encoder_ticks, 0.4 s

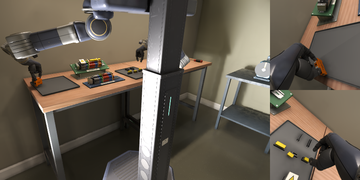R joints 88 44 -72 108 47 -76 0, 456 -369 928, 4 1 -100, 100 4 4, 11, tips 15 28 124, 15 65 125, 6 43 74, -10 40 66, -21 39 60. L joints 62 76 -91 53 116 -62 -68, 568 398 887, 2 -3 -100, -67 74 -4, 11, tips 15 -28 124, 15 -64 125, 7 -43 69, -10 -40 61, -21 -40 55. Torso joints 591. Base. Camera -579 570 1235, 70 -60 -39, -65 -76 3
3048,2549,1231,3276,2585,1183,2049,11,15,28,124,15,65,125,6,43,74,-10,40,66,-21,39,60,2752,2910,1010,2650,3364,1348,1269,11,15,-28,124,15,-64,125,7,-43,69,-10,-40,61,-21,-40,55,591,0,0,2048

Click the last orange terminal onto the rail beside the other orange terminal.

3052,2544,1227,3274,2582,1186,2046,11,15,28,124,15,65,126,5,43,74,-10,40,66,-21,39,60,2795,2985,1017,2789,3358,1349,1404,0,16,-37,122,17,-55,122,7,-43,64,-10,-41,57,-21,-41,53,593,0,0,2048
